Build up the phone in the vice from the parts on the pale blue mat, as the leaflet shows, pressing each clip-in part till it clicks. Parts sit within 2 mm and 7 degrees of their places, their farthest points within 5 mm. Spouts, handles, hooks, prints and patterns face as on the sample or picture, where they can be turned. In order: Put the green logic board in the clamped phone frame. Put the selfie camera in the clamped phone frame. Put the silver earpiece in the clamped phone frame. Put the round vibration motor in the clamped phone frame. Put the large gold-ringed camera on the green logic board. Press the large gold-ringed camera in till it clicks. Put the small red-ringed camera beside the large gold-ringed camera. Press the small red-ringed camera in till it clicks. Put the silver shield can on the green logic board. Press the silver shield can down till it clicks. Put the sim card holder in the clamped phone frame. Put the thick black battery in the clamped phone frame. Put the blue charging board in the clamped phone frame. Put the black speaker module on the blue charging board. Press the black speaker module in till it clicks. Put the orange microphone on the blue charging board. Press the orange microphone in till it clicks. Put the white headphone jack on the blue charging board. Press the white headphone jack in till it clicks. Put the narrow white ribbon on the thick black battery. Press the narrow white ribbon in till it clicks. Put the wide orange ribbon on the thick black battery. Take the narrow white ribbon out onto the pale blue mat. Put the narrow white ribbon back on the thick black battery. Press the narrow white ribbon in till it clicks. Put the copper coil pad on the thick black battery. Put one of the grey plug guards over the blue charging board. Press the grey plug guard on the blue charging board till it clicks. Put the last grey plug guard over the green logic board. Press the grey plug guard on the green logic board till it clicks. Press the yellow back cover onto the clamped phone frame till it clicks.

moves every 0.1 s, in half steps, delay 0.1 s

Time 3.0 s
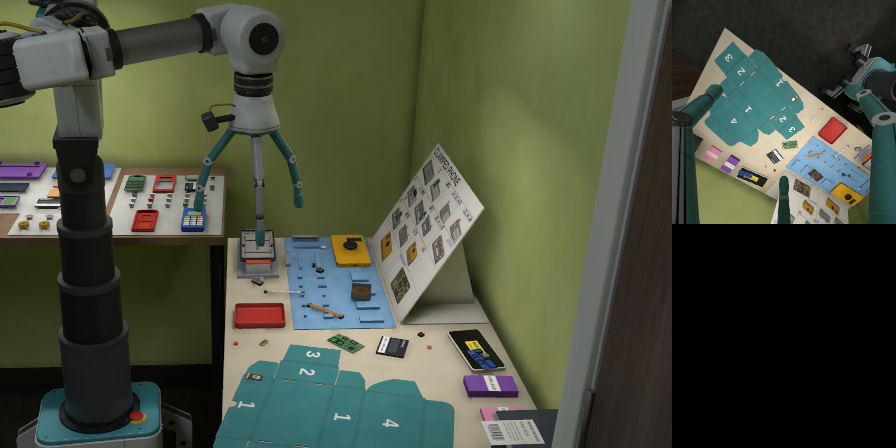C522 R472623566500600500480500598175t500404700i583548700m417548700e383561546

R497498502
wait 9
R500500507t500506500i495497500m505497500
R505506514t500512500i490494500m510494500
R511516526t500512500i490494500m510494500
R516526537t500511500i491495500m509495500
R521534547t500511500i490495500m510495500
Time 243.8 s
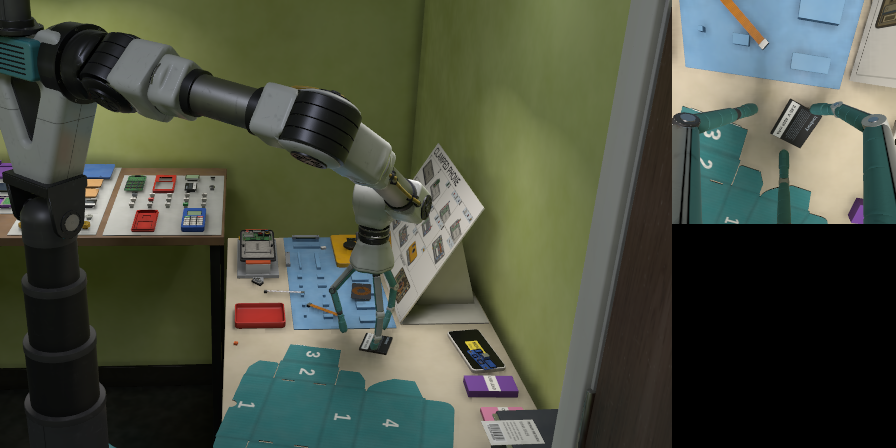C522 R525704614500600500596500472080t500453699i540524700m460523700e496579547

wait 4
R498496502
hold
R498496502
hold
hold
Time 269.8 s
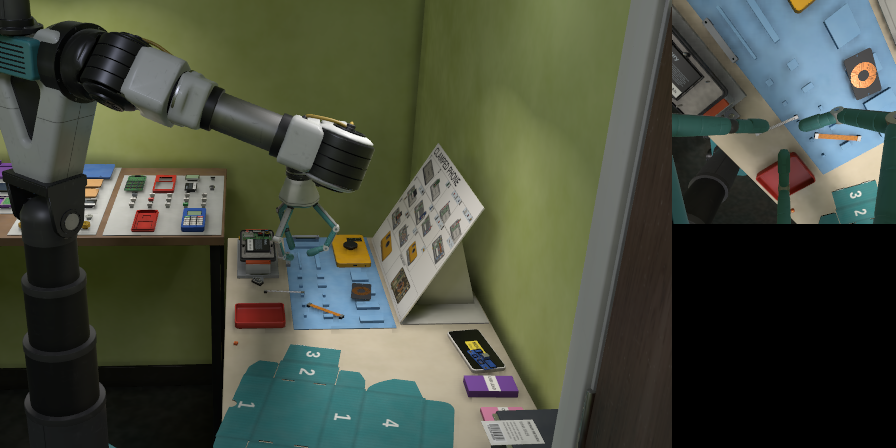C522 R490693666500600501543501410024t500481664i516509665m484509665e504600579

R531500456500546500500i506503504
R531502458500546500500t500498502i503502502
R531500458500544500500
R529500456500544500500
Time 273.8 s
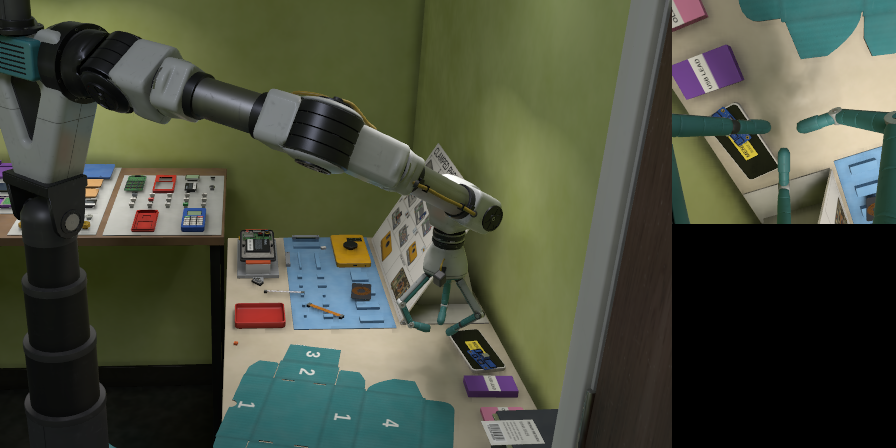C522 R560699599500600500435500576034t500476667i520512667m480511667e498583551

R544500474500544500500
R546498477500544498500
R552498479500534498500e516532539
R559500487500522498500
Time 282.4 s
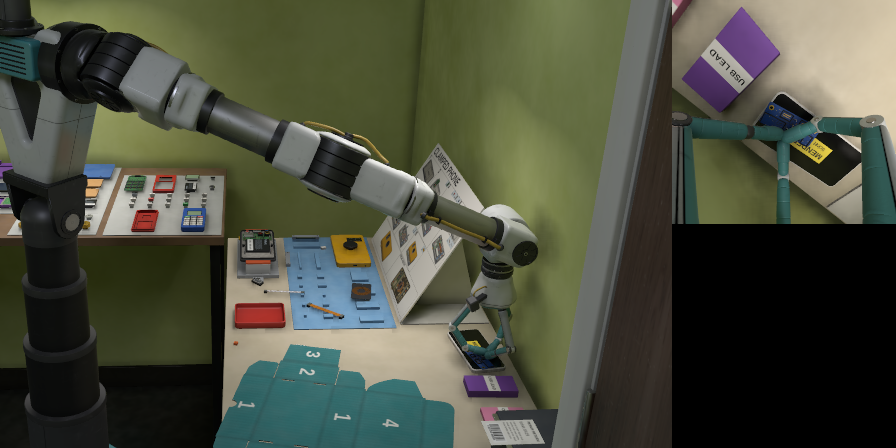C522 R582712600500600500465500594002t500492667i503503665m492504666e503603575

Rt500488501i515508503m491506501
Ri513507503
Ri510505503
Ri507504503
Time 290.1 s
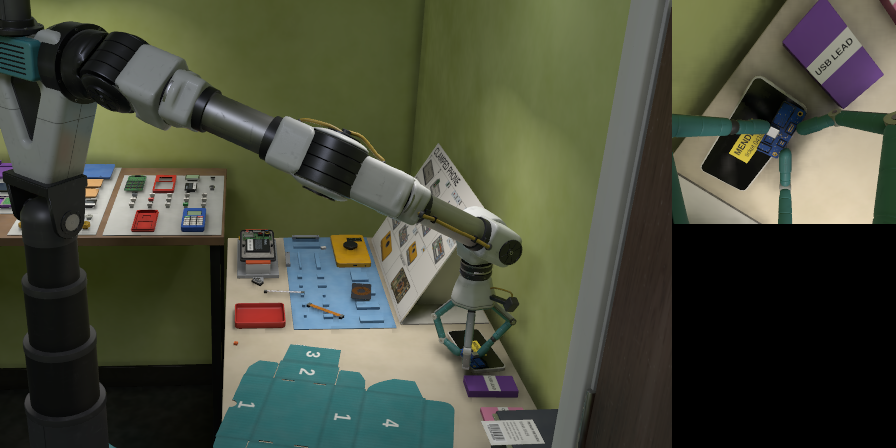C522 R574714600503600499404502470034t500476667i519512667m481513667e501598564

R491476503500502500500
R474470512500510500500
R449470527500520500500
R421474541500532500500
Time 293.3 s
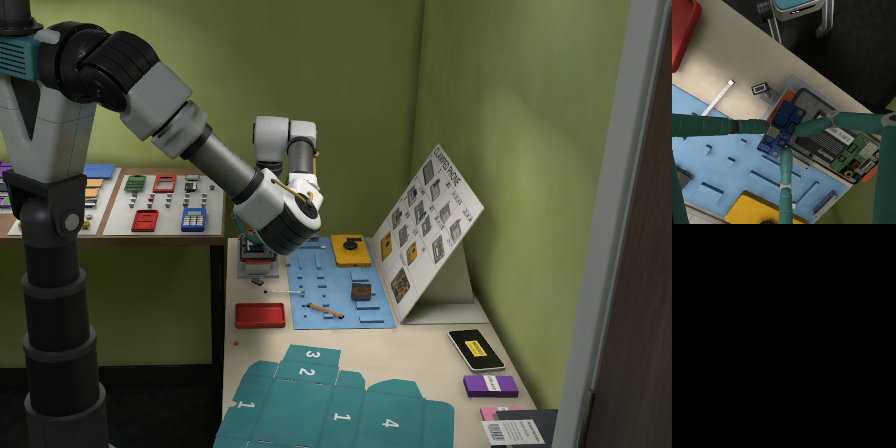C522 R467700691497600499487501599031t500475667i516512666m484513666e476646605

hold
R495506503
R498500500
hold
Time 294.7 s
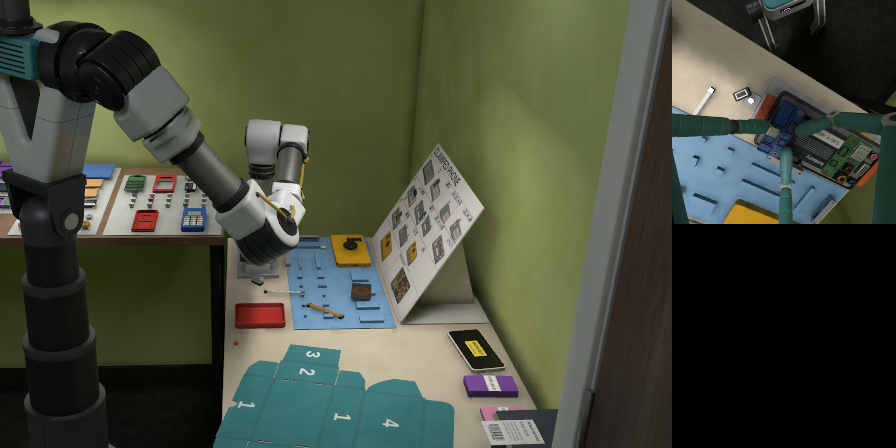C522 R465703692498600499491501600031t500475667i516512666m484513666e474648605

hold
R496498499500502500500
R496500497500504500500e492508497
R496500497500506498500e487512494
R496502497e485512494
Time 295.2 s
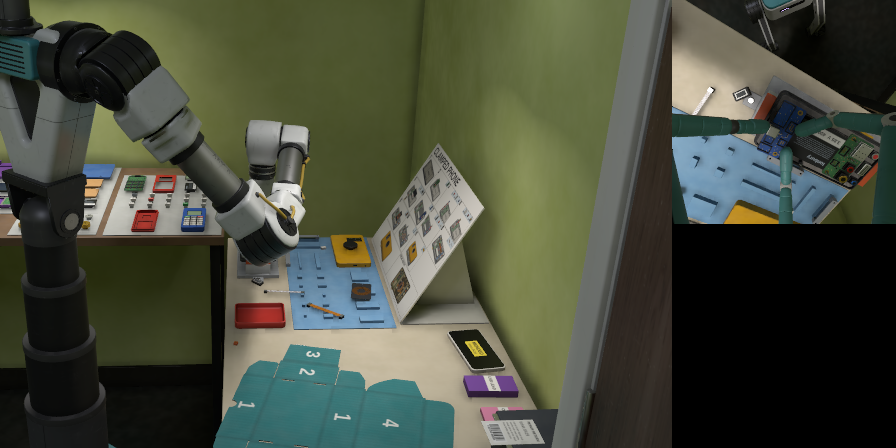C522 R465703692498600499492501600031t500475667i516512666m484512666e472649605

R496500499e491508495
hold
R496500499
hold
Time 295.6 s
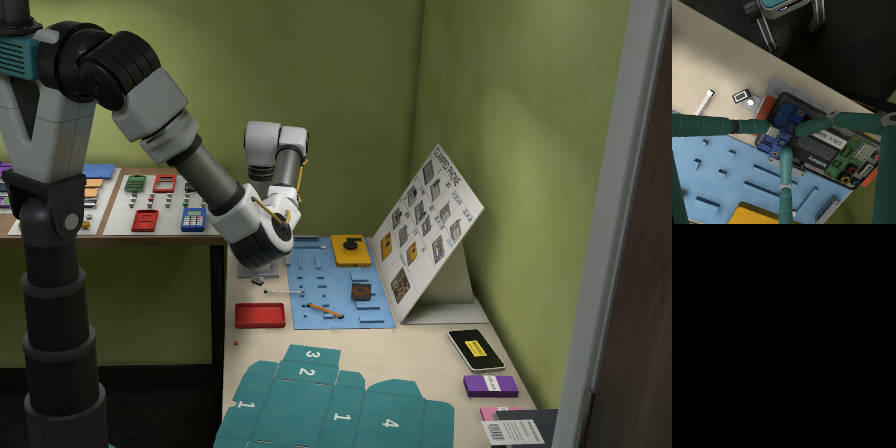C522 R465703692498600499494501600031t500475667i516512666m484513666e471650605

R496504499
R498506500
R498506500
R498504500
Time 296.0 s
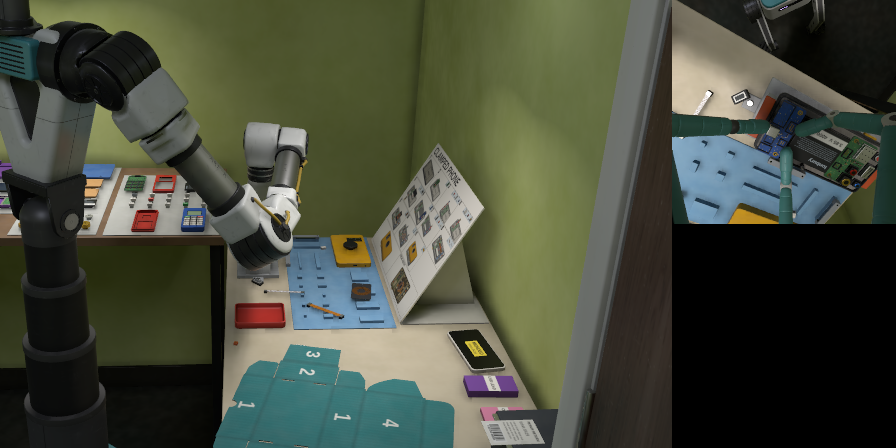C522 R465704692499600499493501600031t500475667i516512666m484513666e471650605

hold
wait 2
Rt500503499i501498500m499498500
Rt500499500i505500501m495500501
Rt500497500i507502501m493501502
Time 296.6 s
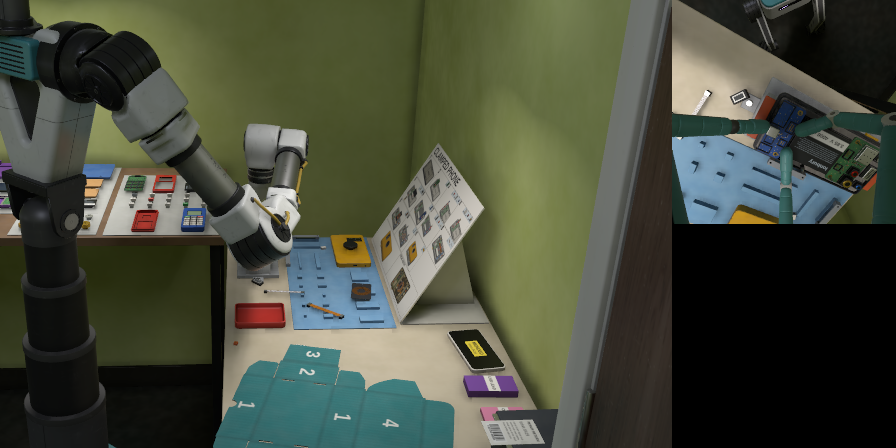C522 R465705692499600499493501600031t500475667i516512666m484513666e471650605

Ri508502502m492501502
Ri506502501m493501502
Ri504501501m494501502
Ri504501501
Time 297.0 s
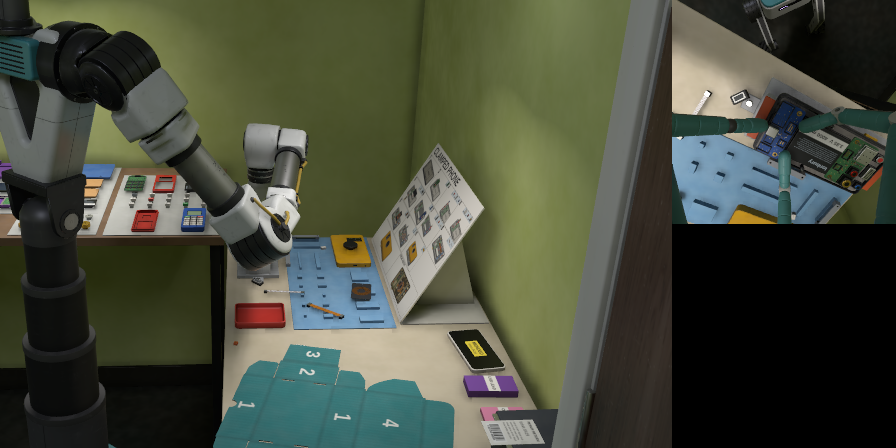C522 R465705692499600499493501600041t500472667i523514667m477513666e471650605

Rm496501502
Ri502501502m496501503
Ri501501502
Ri500501502
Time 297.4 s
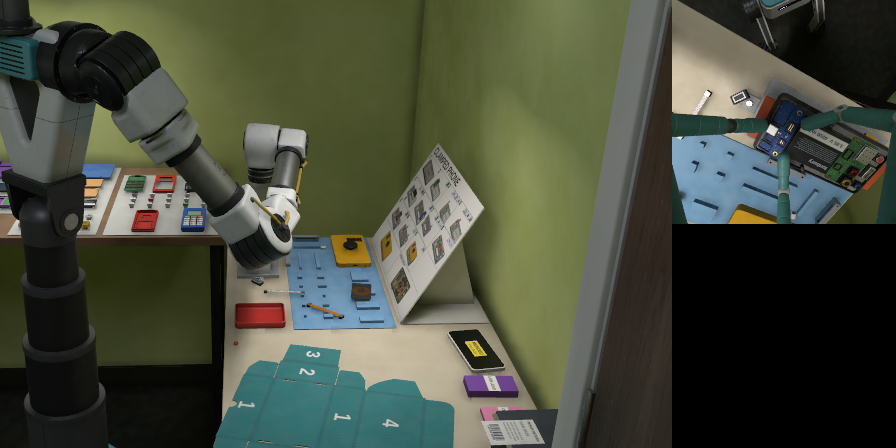C522 R465705692499600499493500600044t500472667i526514667m475514667e471650605

Rm498500502
Ri499500501m499500502
R498500500
R498496500
R498492500i499501500m500501502
R498482500
R498472500i499500499
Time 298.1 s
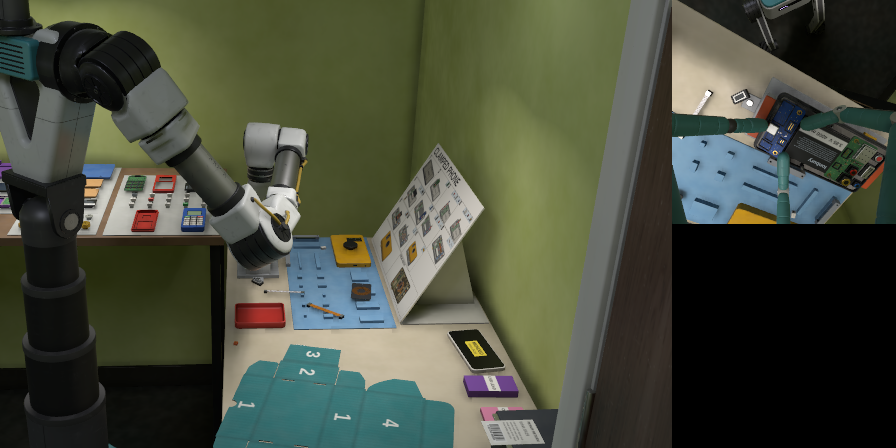C522 R465704692499600499493501600044t500472667i524514668m475514669e471650605

R498472500m501499499
R496478499m502499498e498500500
R496486499i500499500e496502499
hold
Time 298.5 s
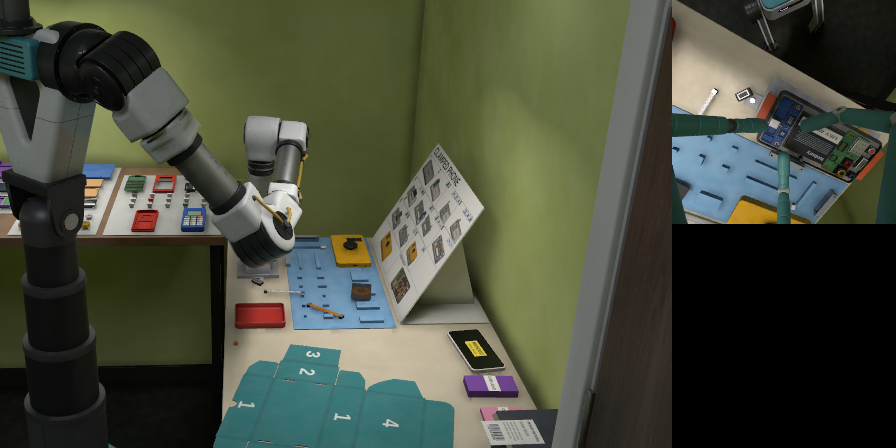C522 R465700692499600499494500600042t500472667i524514668m476514668e471650606

hold
hold
R499492494t500501500
R498488490t500507497i491495496m508495496
R498488488502492500500t500502500i498499500m502499500
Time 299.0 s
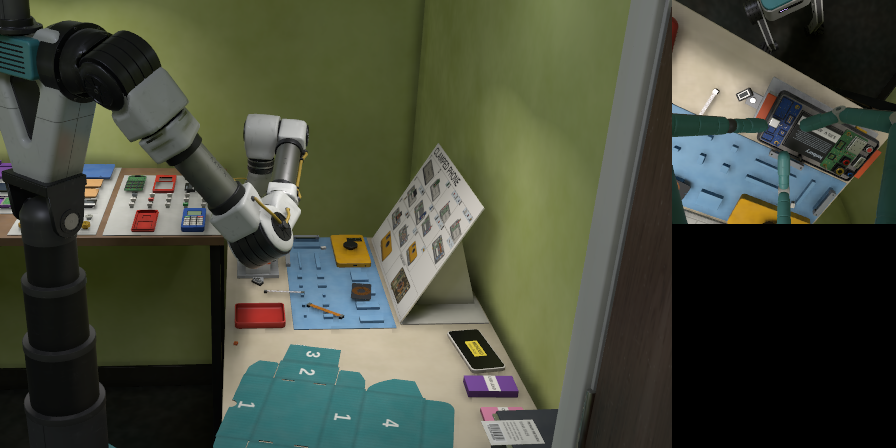C522 R465699692499600499493501600041t500473667i523513667m477513667e471649606

R496492487502480500500t500504498i495497498m505497498
R496494489500468500500t500513494i486492493m514492493
R498496490500460500500t500502500i497498500m503498500
R497496491500456500500t500495504i506504504m494503504
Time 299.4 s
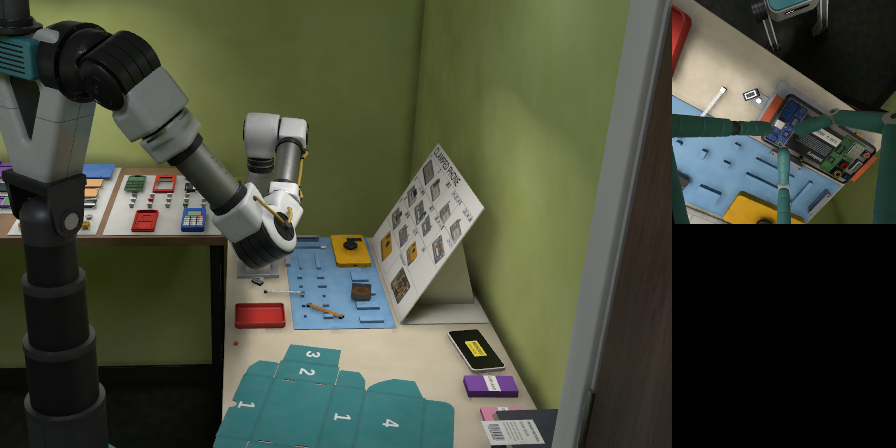C522 R465698689499600500480500598014t500485662i511506662m489506662e474648603

R497498491500456500500
R497498491498454500500i505503502m495503502
R497498491498454500500e535470493
R497498491500454500500e538468492
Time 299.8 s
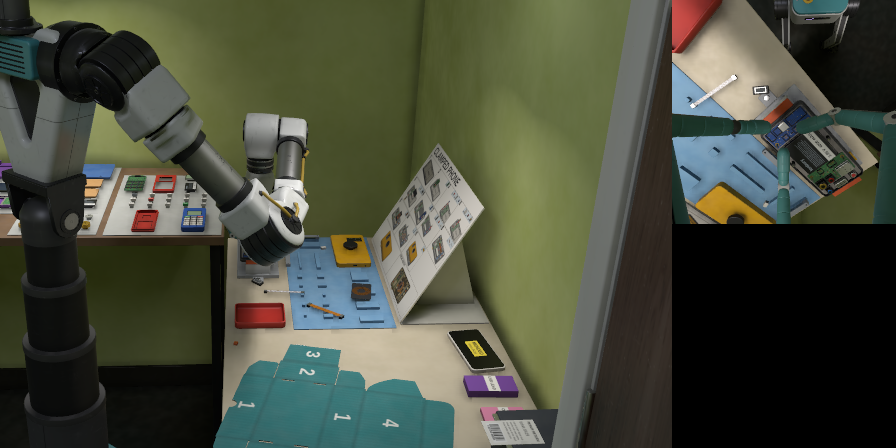C522 R465698688499600499454500589033t500477668i520512667m480511667e478644602

R498498490500456500500
R495498491500456500500e527474492
R495496493498456500500e533464495
R497498493498454500500
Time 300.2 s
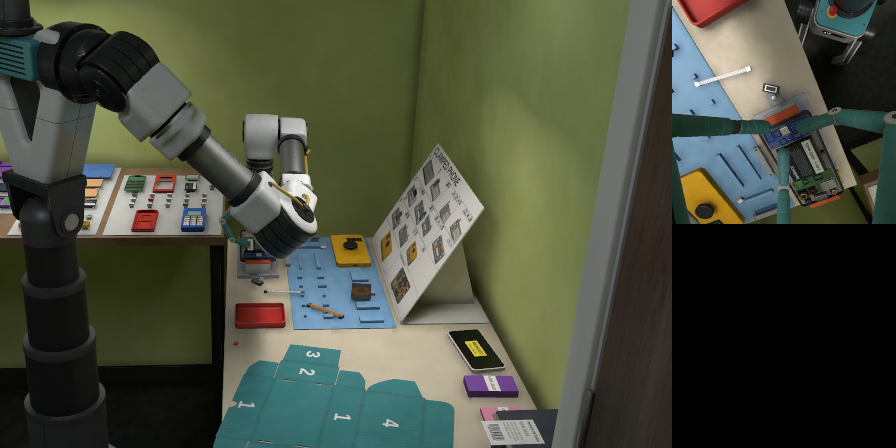C522 R465698686499600498431501572034t500477668i520512667m480511667e484639601

R499498492498454500500
R498500490498454502500
R498498490498456500500
R495498491498456500500
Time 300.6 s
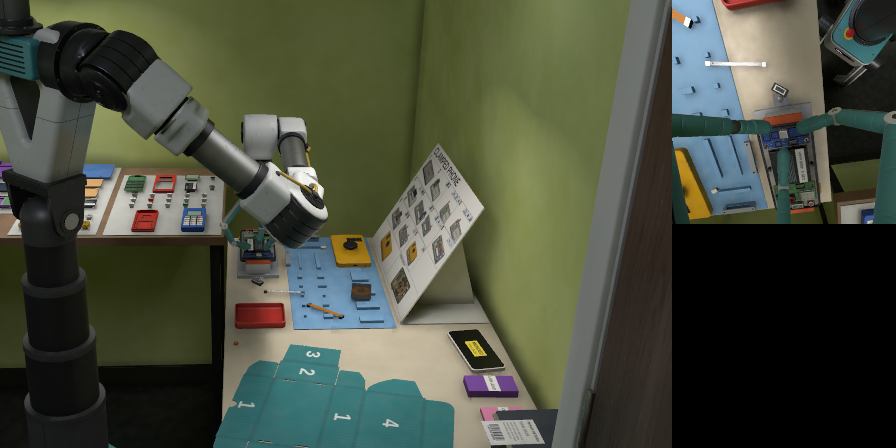C522 R465698685500600497413502549034t500477668i520512667m480511667e487635601

R495498491498456500500
R497498491498454500500
R497500491498454500500
R497500493498454500500
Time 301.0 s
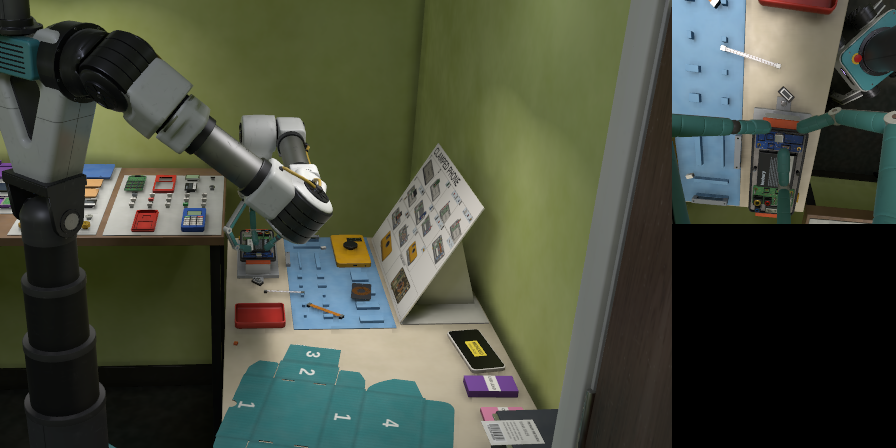C522 R465698683501600496403502523034t500477668i520512667m480511667e489633601

R495500491498456498500
R495498491498456498500
R495500491498456498500
R497500493498454498500
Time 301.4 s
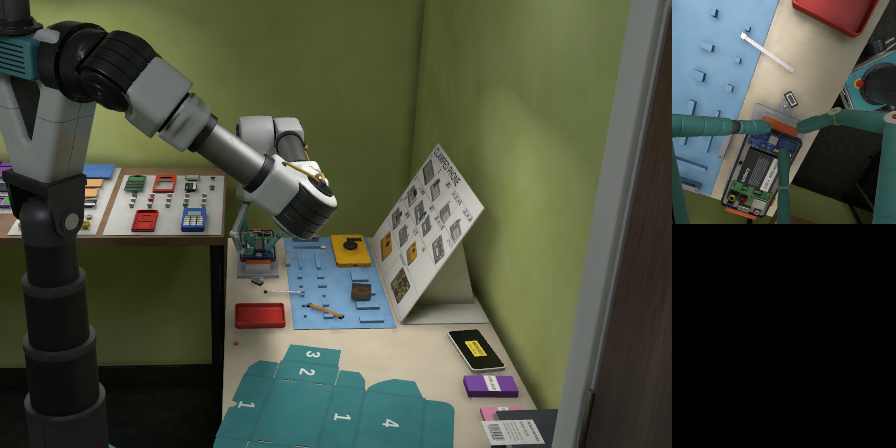C522 R465698682504600495400503495034t500477668i520512667m480511667e491630601

R495502491498454498500
R497500491498454498500
R495502491498456498500
R497502493498456498500
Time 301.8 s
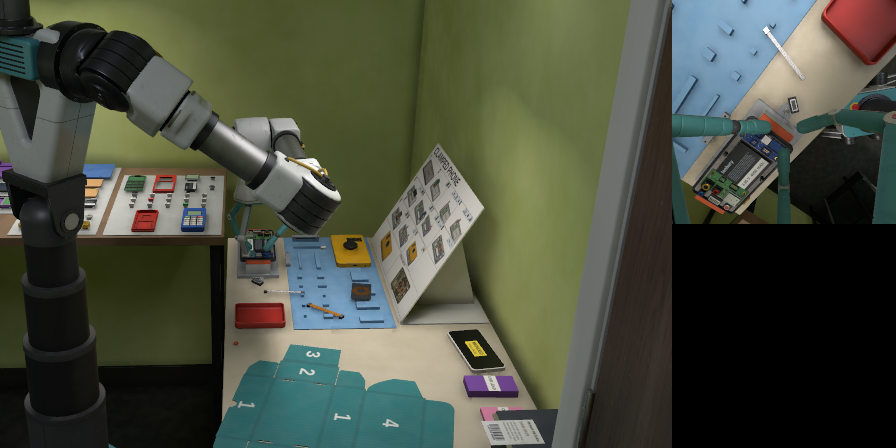C522 R465699680506600496406504467034t500477668i520512667m480511667e492628600

R495504493496454497500
R497502493499454496500
R495502493499454496500
R497502491499456496500
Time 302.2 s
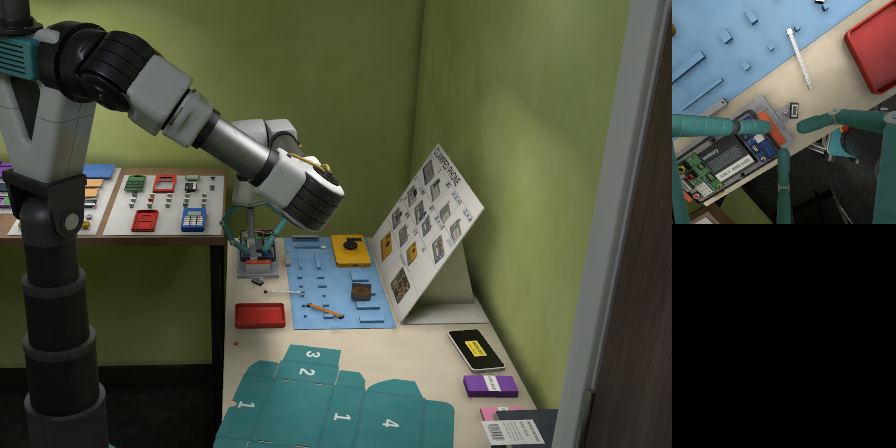C522 R465700679509600497419505441034t500477668i520512667m480511667e494626600

R497504491499456496500
R497504493501454496500
R495504493501454496500
R495504493501454496500
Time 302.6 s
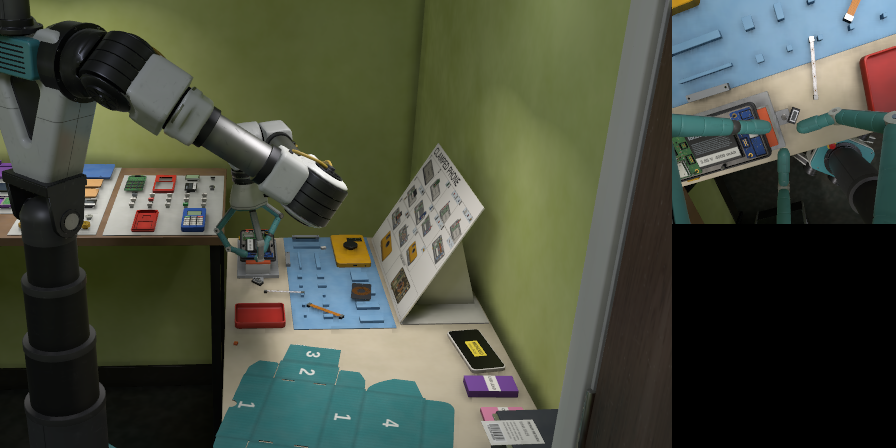C522 R465701678512599499439507421034t500477668i520512667m480511667e495624599

R495504493499456496500
R497506493501456496500
R497506493501454496500
R497506493501454496500
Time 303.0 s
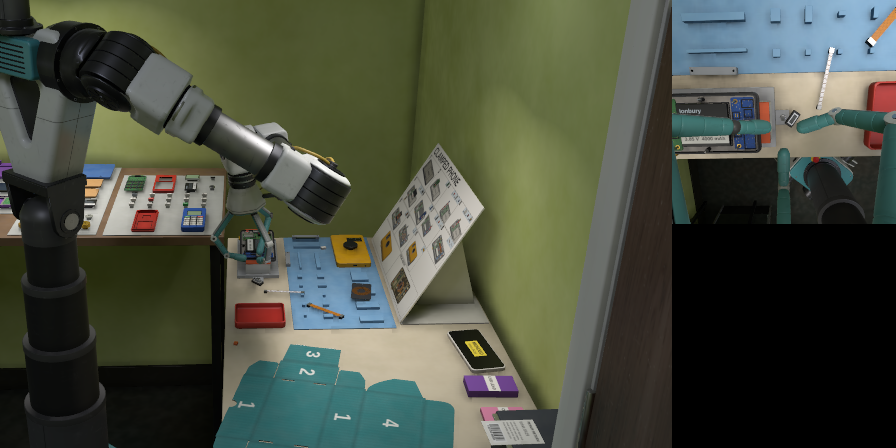C522 R465702677514599503464508407034t500477668i520512667m480511667e496622597

R497504495501454494500
R497506495503456494500
R497506495503454496500
R497506493503454496500
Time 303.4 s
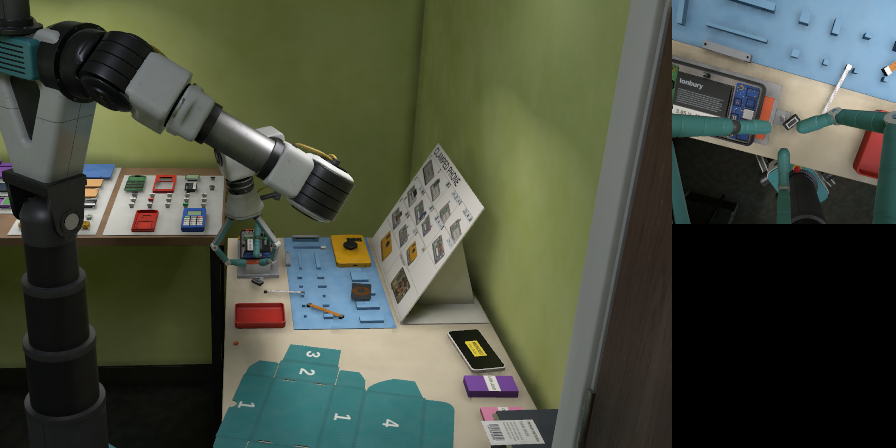C522 R465703677516598508492510401034t500477668i520512667m480511667e498620594

R499506496503454496500
R499506496503456496500
R499506496505456497500
R499506496505454495500
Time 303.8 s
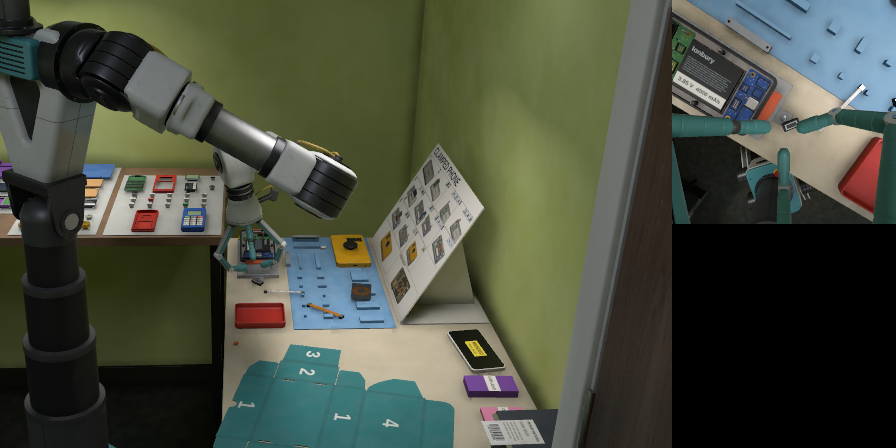C522 R465705676515598514520511403034t500477668i520512667m480511667e499617591

R497506495505454497500
R499506496505454497500
R499506496505454497500
R499506496507454497500
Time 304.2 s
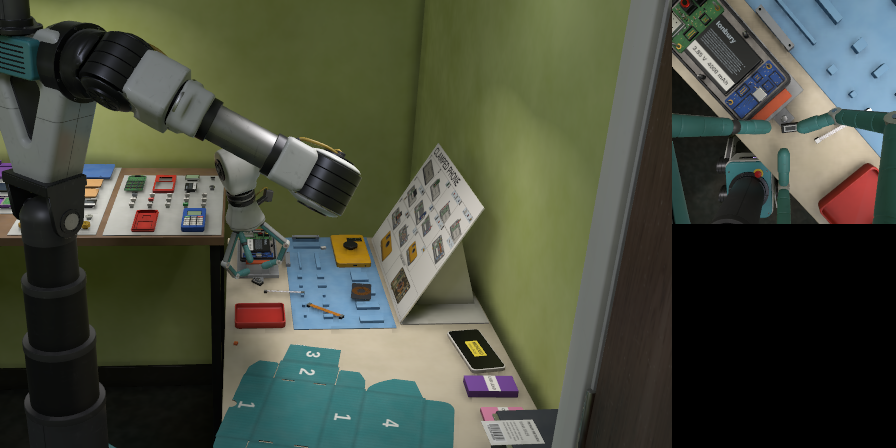C522 R465706676512597521548513413034t500477668i520512667m480511667e500614586

R499506496507454497500
R499508496506456499500
R500508498506456499500
R502506498506456499500
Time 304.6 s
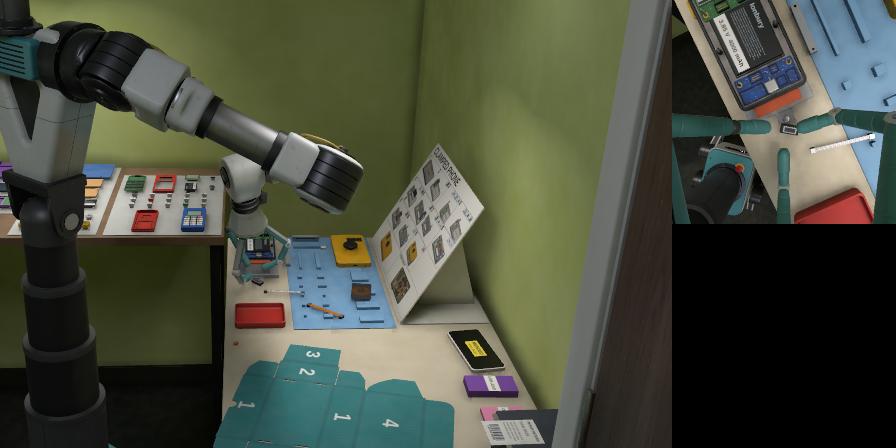C522 R464708676507596527570515430034t500477668i520512667m480511667e501611582

R500506498506460499500
R498510500504472499500
R498514500
hold
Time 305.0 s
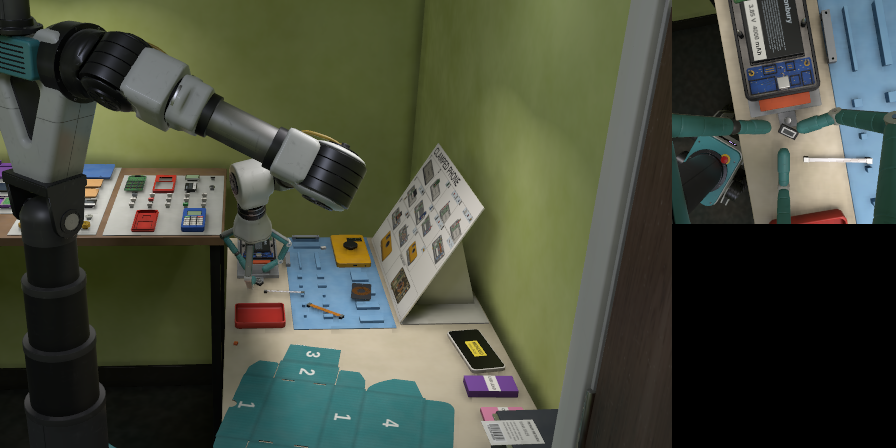C522 R464710676501595531584516448034t500477668i520512667m480511667e501609580

hold
R496500499
hold
hold
R498500500t500503500i498499500m502499500
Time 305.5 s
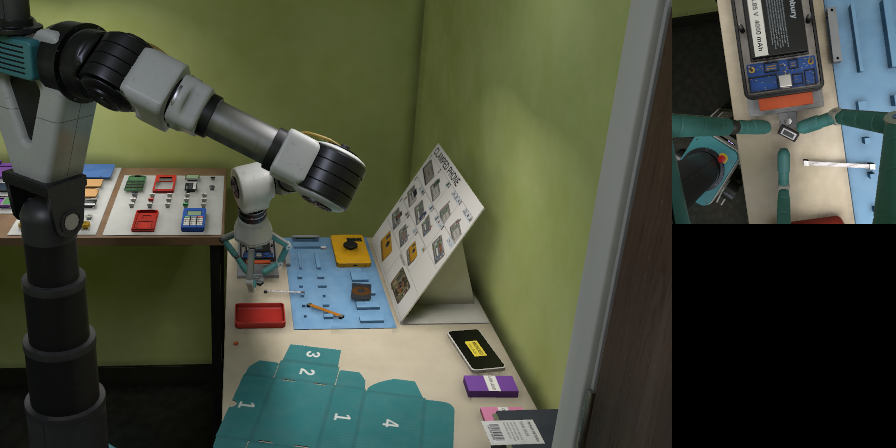C522 R464711676501595531584516449034t500477668i520512667m480511667e501609580

R498504500t500505500i496498500m504498500
R498508502t500505500i496498500m504498500
R497512504t500503499i497498499m503498499
R497512504t500509495i489494494m511494494
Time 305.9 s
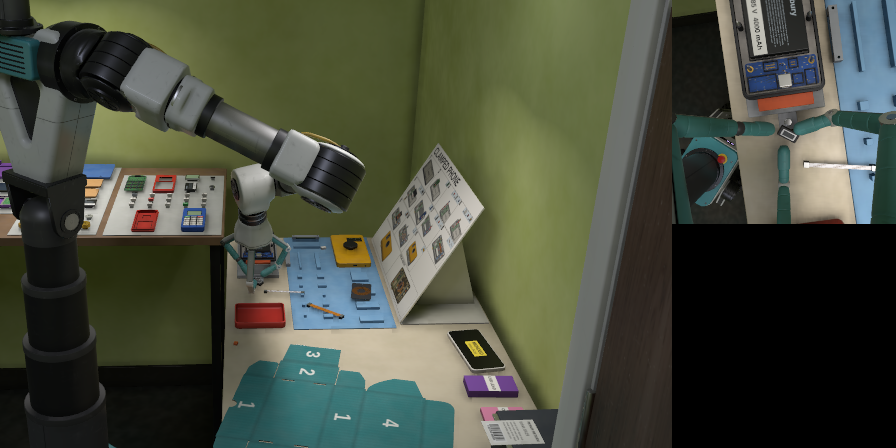C522 R465713676501595531584516449024t500482667i516509667m484509667e501610580

R498508502500502500500t500502499i498498499m502499499
Rt500498502i502501502m498501502
R496500501
Ri503502502m496502503
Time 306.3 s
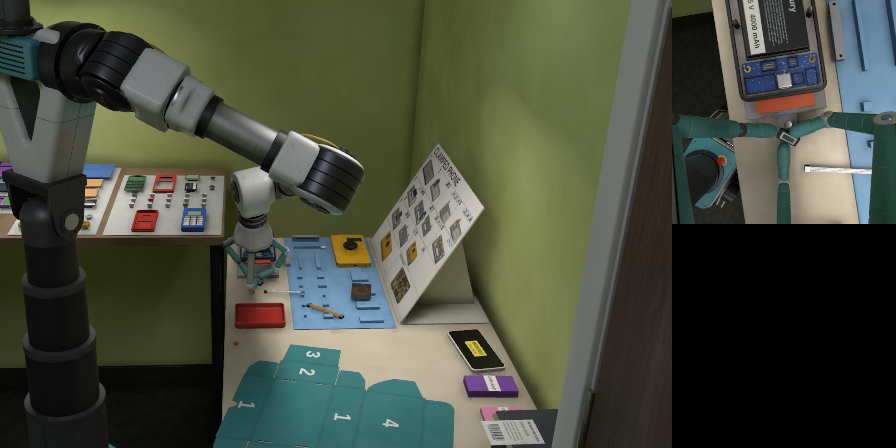C522 R465714677501595531584516448020t500483667i514508667m486508666e501611581

hold
Rm498501502
hold
hold
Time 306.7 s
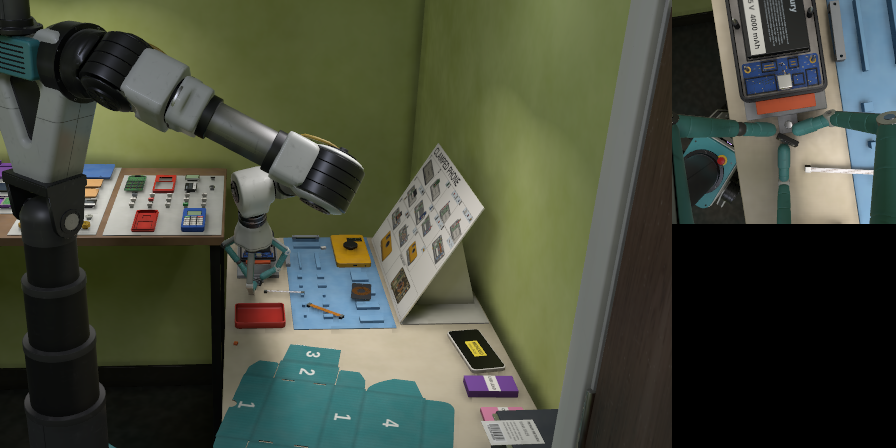C522 R465714677501595531584516448021t500483667i515509667m485508667e501611581

hold
Rt500503500i498499500m501499501
Rt500505500i496498500m504498500
R498498500t500505500i496498500
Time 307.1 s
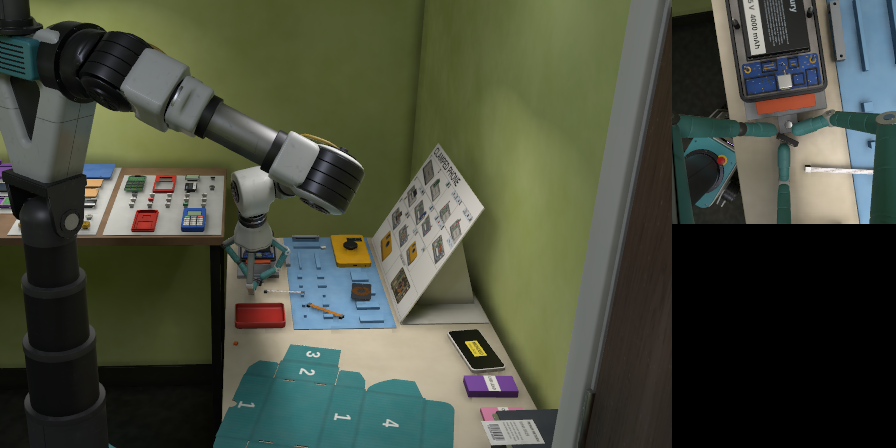C522 R464714677501595530584516448017t500486667i513508667m487508668e501611581

R498498500t500505500i496497500m504498500
Rt500505500i496497500m504498500
Rt500499500i496498500m499500500
Rt500501499i499500499m501499499
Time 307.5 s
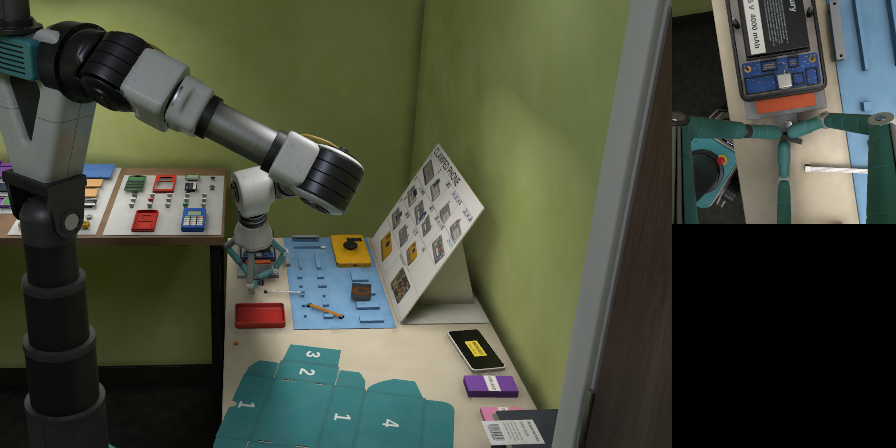C522 R465714677501595531584516448009t500490668i509505668m490506668e501611581

Rt500503498i497499498m504498498
hold
hold
Rt500501500m502499499
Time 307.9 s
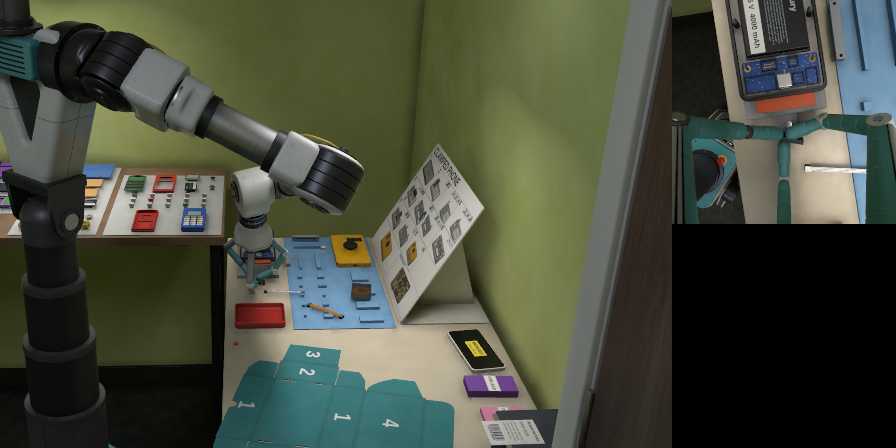C522 R465714677501595531584516448006t500492667i508505667m491506667e501611581

hold
hold
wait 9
R495496495
R491494491498500502500
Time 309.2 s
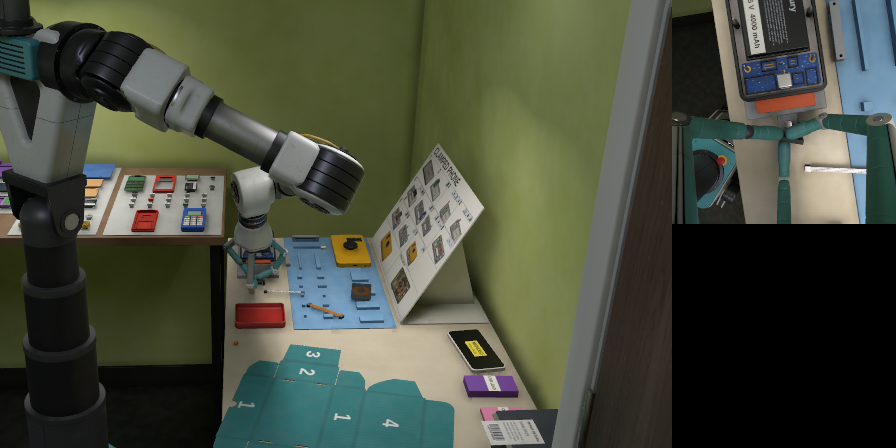C522 R464714677501595531584516448006t500492667i508504667m490506667e501611581

R488494486487500504500
R488496486477502507500m503498499
R488498486469502507500
R488498486464502509500
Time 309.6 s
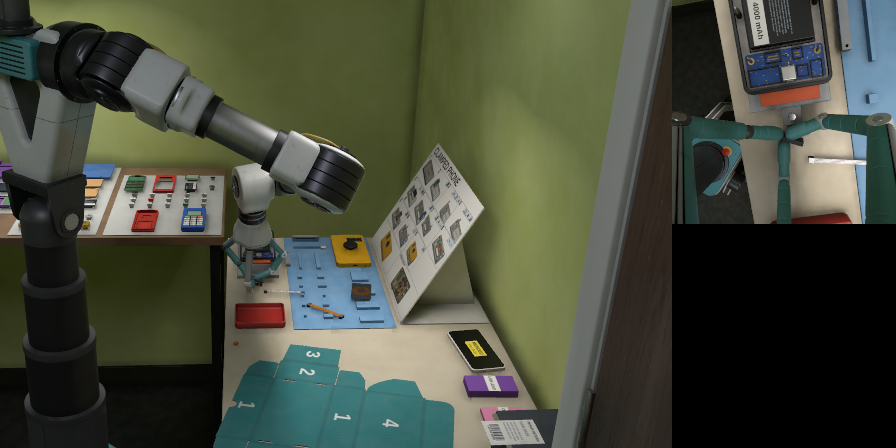C522 R463714673498598520583513445005t500492667i508504666m491505667e501611584

R488498486462504508500t500501499
R488498486460504508500
R488500488460504510500
R488500488460504510500t500501500
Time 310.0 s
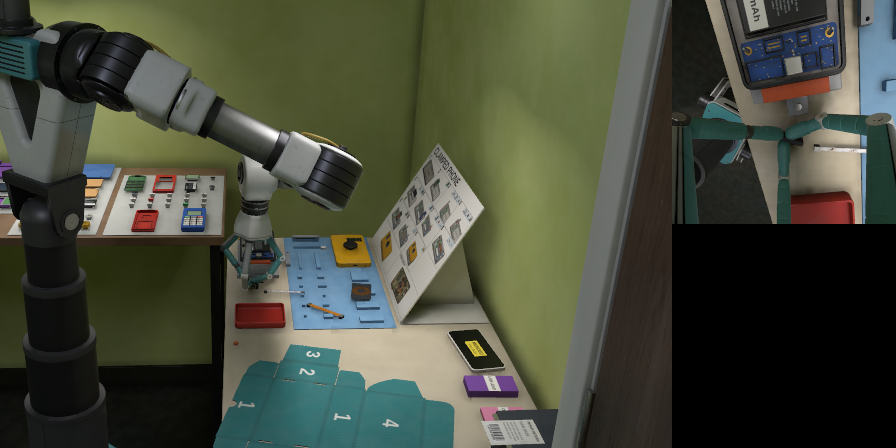C522 R461714669492600496581504442005t500492666i508504666m491505667e500614595

R490500488464502509500m503499498
R489500490469502507500
R493500493479502505500i498500500
hold
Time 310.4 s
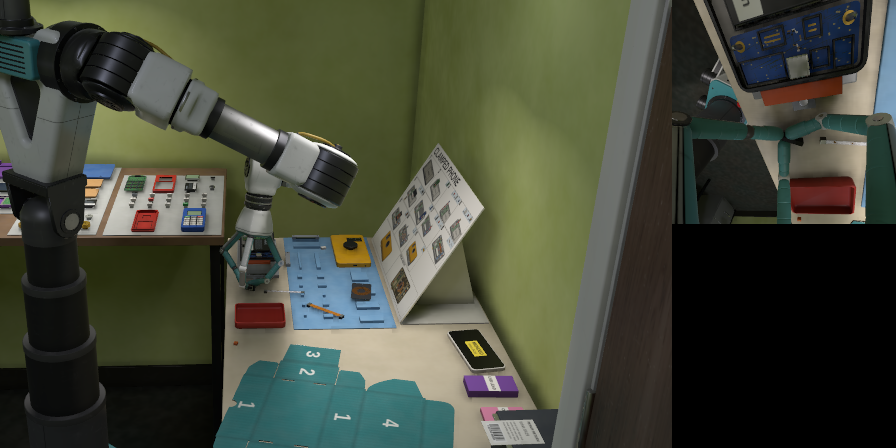C522 R459714666487596477580497440005t500492667i508504667m491505667e499617604

hold
hold
Ri497500499
hold
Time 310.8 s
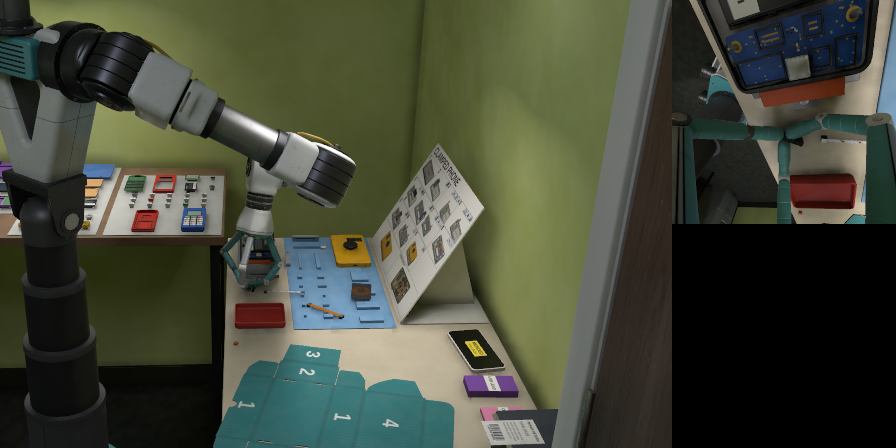C522 R459714666486596476580496440005t500493667i508504667m491505667e499617604

hold
R496498499i499500499m502499499
Ri500499500m501500500
Rt500499500i501500500m499501500
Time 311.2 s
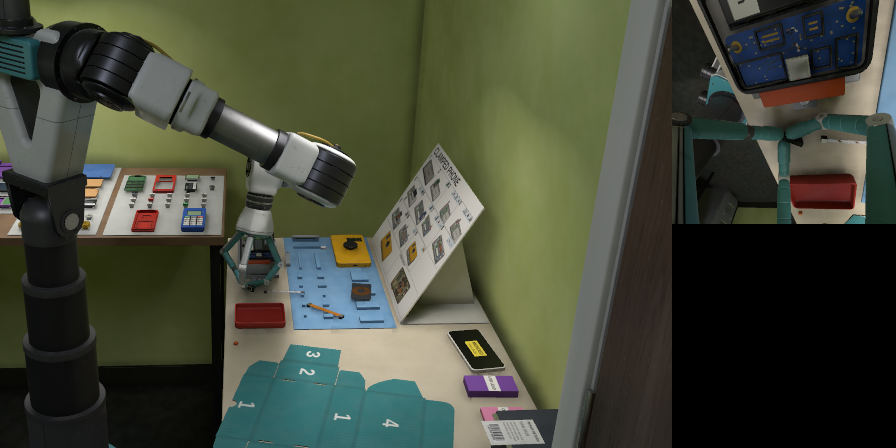C522 R459714666486596476580496440005t500493667i508504667m491505667e498618604

Rt500498500i502501500m498501500
Rt500497500i502502500m497501500
Rt500495500i504503500m496502500
Rt500491500i507504500m493504500
